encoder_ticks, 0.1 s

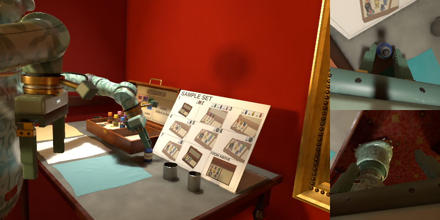R joints 119 58 -81 137 -110 123 -141, 352 -213 1009, 0 0 -100, 0 -100 0, 110. L joints 86 70 -79 124 -144 88 29, 515 306 871, 42 -2 -91, -4 -100 0, 33. Torso joints 226. Base. Camera 557 -681 1200, 2 98 -19, 100 -1 5
3405,2703,1130,3604,801,3445,446,110,3022,2841,1154,3458,411,3047,2373,33,226,0,0,2048

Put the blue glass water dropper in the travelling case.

3405,2703,1130,3604,801,3445,446,110,3011,2839,1151,3454,404,3035,2380,33,226,0,0,2048
